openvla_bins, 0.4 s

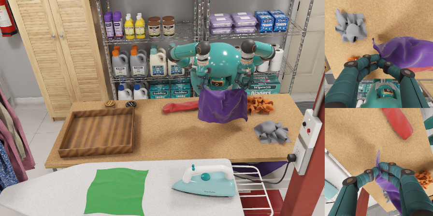R 218 -114 1572, 5 80 59, 50 -53 68, 0, tips 0 -7 143, 12 9 145, -12 9 145. L 444 -118 1554, 7 81 58, -99 1 10, 0, tips 0 5 142, 12 -6 144, -12 -8 145. Base. Camera 1102, -5 -81 -58

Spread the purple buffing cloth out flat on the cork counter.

127 121 126 128 128 128 0 128 128 128 128 128 128 128 128 128 129 120 126 128 127 130 0 128 128 128 128 128 128 128 128 128 128 128 128
